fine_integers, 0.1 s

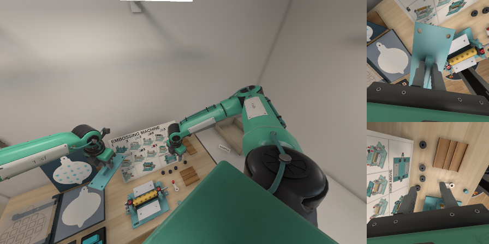R 468 -338 173, 0 1 -100, -100 -7 0, 48. L 593 -27 285, 1 -1 -100, -85 -53 0, 13. Base. Camera 118 -60 843, 54 -52 -66, -69 -73 0
46847,-33821,17296,-22912,21445,84,4785,59296,-2673,28527,27430,-15260,182,1346,0,0,0

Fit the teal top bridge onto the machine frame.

46952,-36830,15475,-24696,19367,-25,4785,56411,-4083,27533,26144,-17363,155,0,-1,-7,-2
